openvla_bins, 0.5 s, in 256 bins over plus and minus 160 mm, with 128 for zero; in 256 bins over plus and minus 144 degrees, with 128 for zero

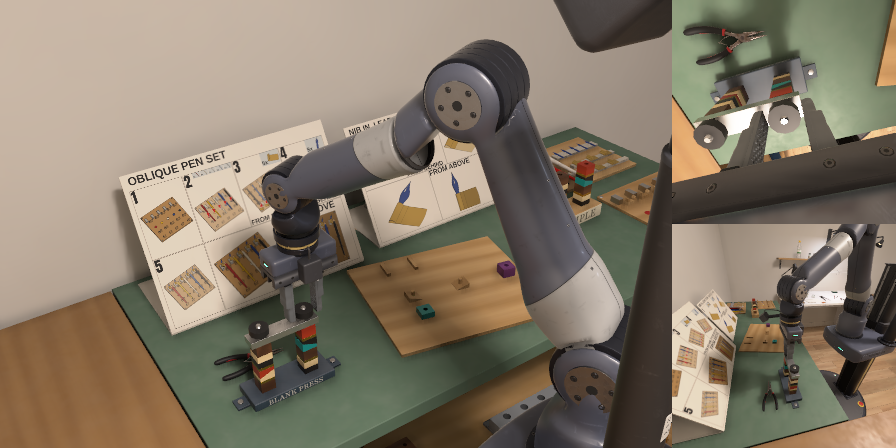R -53 134 1194, 5 85 52, 84 -31 43, 38. Base. Camera 876, -4 -85 -52

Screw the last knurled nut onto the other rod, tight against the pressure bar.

128 128 128 125 79 98 88 128 128 128
